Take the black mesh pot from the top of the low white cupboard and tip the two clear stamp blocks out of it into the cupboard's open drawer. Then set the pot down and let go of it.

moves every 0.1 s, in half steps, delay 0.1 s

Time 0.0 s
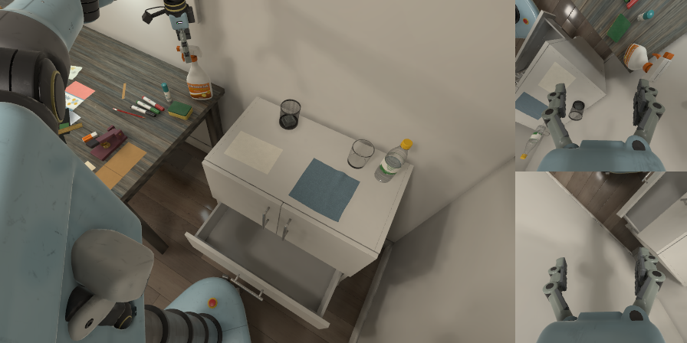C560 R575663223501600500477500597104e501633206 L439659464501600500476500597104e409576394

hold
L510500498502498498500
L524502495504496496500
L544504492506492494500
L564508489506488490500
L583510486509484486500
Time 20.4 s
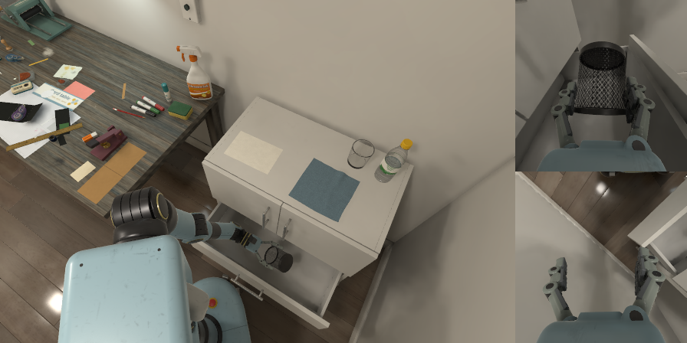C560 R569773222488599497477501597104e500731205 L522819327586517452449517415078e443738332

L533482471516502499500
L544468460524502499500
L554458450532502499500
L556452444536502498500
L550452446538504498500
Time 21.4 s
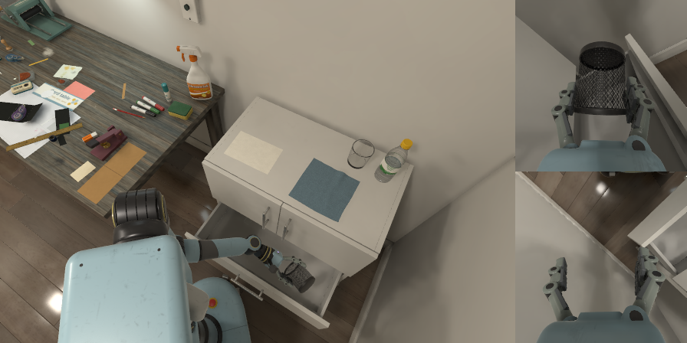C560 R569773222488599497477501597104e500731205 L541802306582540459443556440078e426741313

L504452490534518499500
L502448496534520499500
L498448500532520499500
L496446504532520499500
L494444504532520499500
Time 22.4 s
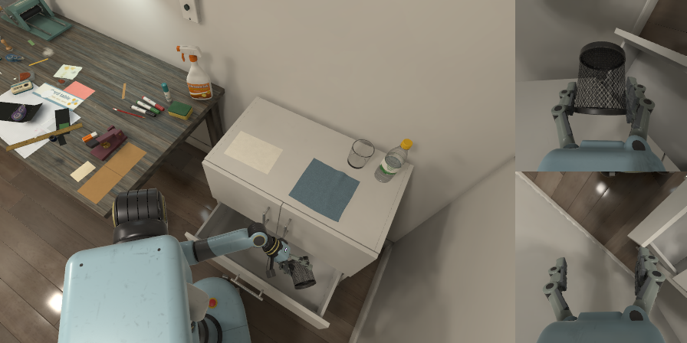C560 R569773221488599497477501597104e500731205 L540774306569562463435576506078e422741308

L489434513532522495500
L493434514530522495500
L495434516530522495500
L495436518532524495500
L497434520532522495500
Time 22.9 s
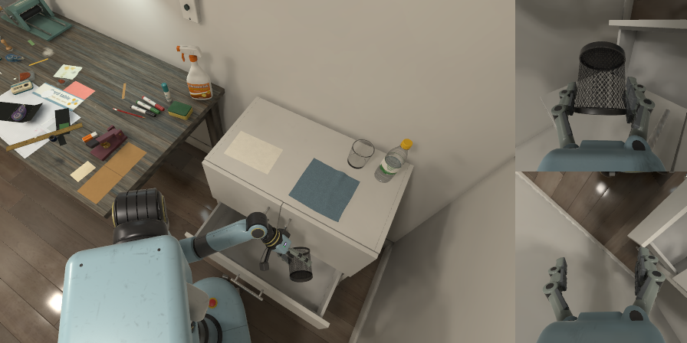C560 R569773221488599497477501597104e500731205 L537757310565569468443572540078e425741309

L497432524532522497500
L497430526532522497500
L497428530532522495500
L499426534534522495500
L500422542534522495500
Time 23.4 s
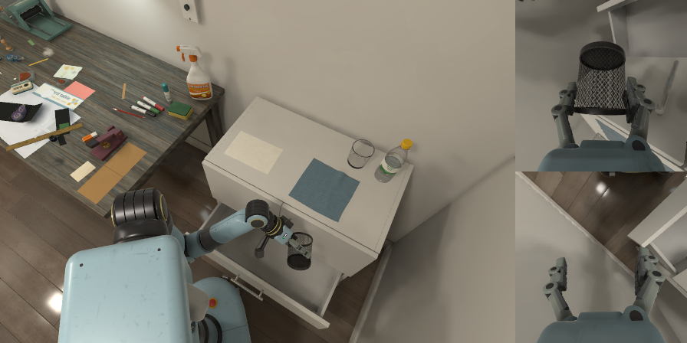C560 R569773221488599497477501597104e500731205 L535739317562575478456557569078e435741315

L502416550534520497500
L505414562532516495500
L507416572532512495500
L506422584530508495500
L504432592528502495500
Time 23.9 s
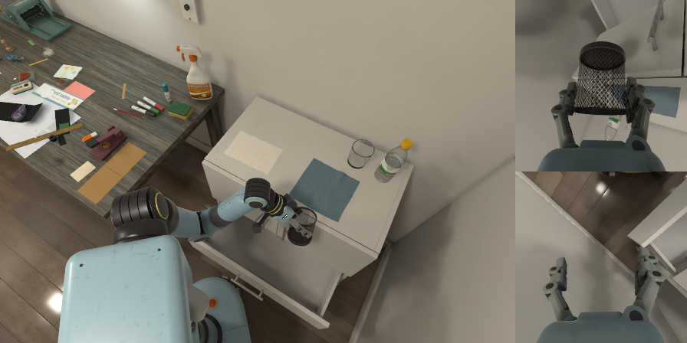C560 R569773221488599497477501597104e500731205 L536717332563577491470535589078e450736337

L500446600524496495500
L497456606520492495500
L495468610518490495500
L495478612514488495500
L495486612512484497500
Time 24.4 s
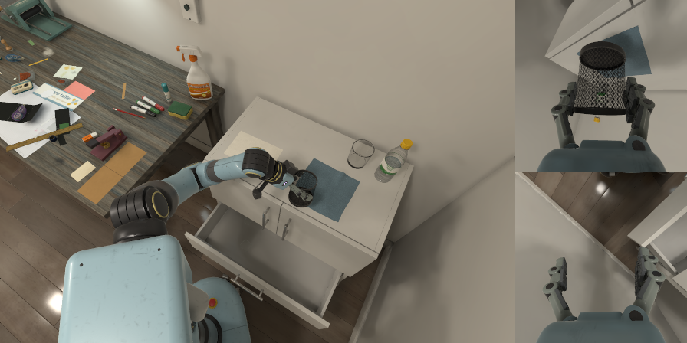C560 R569773222488599497477501597104e500731205 L536704359566575510467517593078e443715374

L495490614510482498500
L497496616510480500500
L497500616508480500500
L497504616508478500500
L495506614508478502500
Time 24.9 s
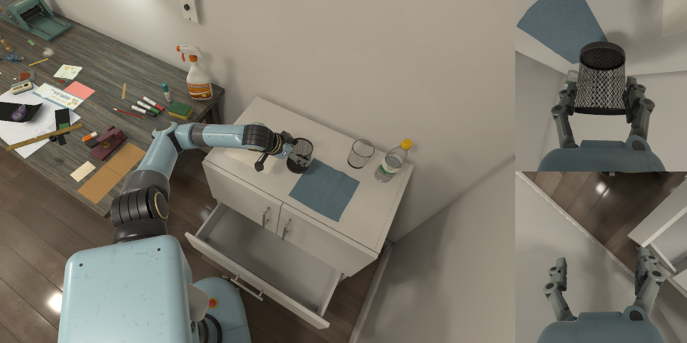C560 R569773221488599497477501597104e500731205 L535702389564572526453510588078e426687392

L493510614506476502500
L491512615506476502500
L491516615506476502500
L491518615506476502500
L491524613506476502500
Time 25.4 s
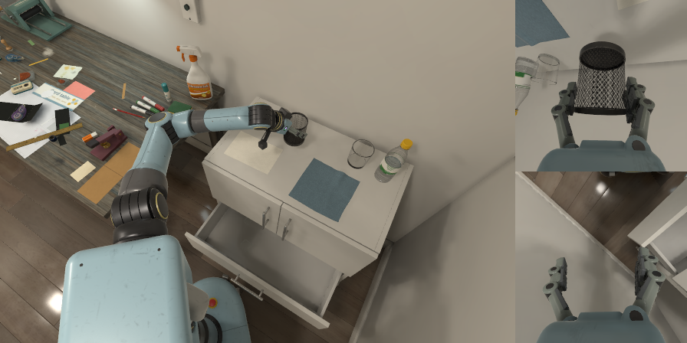C560 R569772222488599497477501597104e500731205 L534704419556571542436505577078e424682394

L491530611506476502500
L492538598504478502500
L495546580502482502500
L498548554502486502500
L499548530502492502500
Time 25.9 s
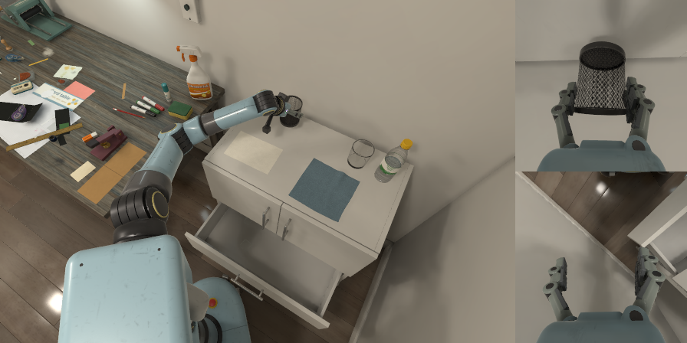C560 R569772222488599497477501597104e500731205 L532712447546571554422502563078e433692391

L499544512502496502500
L498536500
L500524496
L500514496
hold
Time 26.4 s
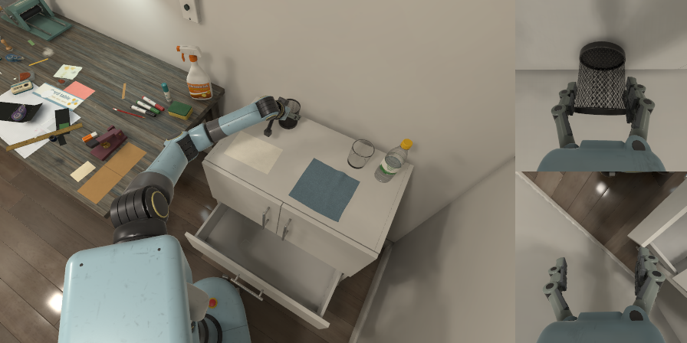C560 R569773222488599497477501597104e500731205 L532722451543571556420501560078e435698388

L500504498
hold
hold
L500500500500500500500
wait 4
L500500500500500500525
L500502498500500502500
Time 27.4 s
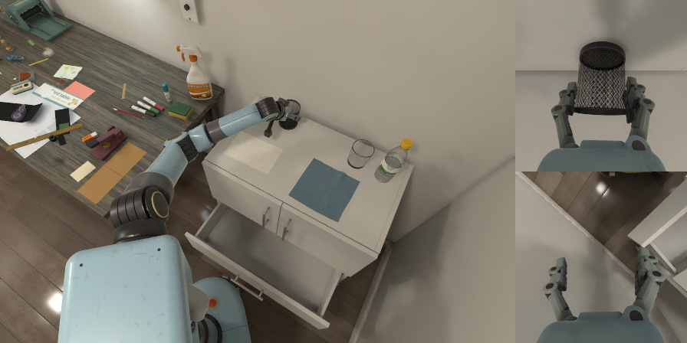C560 R569772222488599497477501597104e500731205 L532722451543570556420501560078e435698388

L498502498
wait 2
L500500500
L500498500
L500496498
L496484494
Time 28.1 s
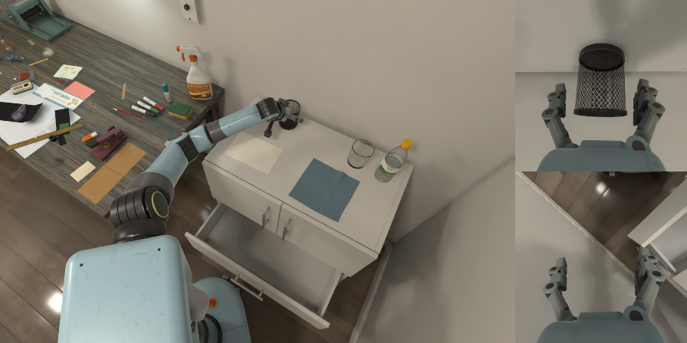C560 R569773222488599497477501597104e500731205 L532723451543571556420500560104e436698387

L491468488
L485444483
L481422475
L479412471
L479416471
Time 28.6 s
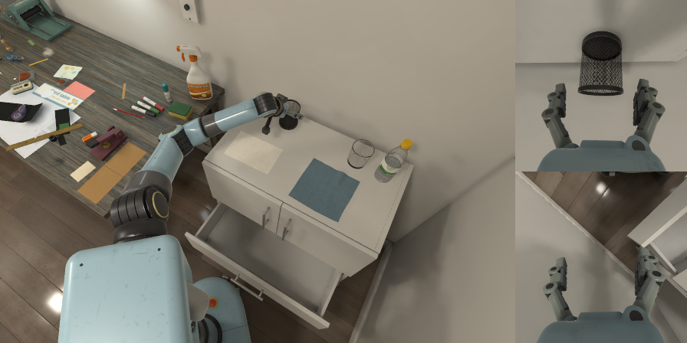C560 R569773222488599497477501597104e500731205 L529712447543570557420500560104e431691391

L483430477
L487446483
L491466488
hold
hold
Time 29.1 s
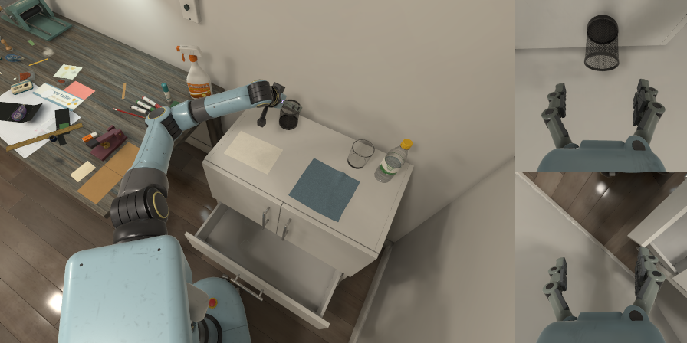C560 R569773221488599497477501597104e500731205 L525696441543571557420500560104e425676396

hold
hold
hold
hold
hold
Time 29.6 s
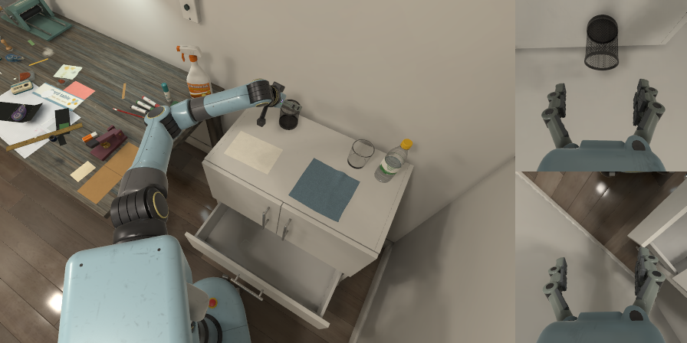C560 R569772221488599497477501597104e500731205 L525695441543571556420500560104e425676396

hold
hold
hold
hold
hold
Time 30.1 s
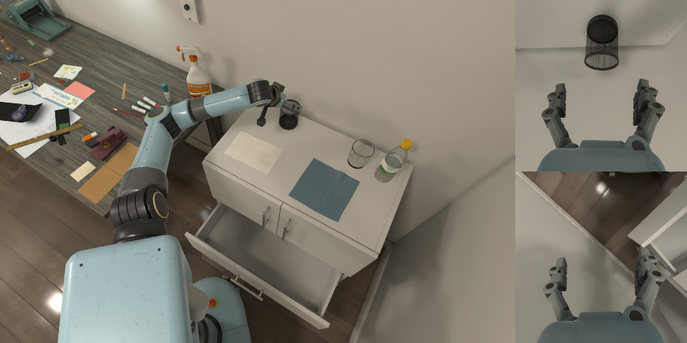C560 R569773222488599497477501597104e500731205 L525695441543571556420500560104e425676396

done
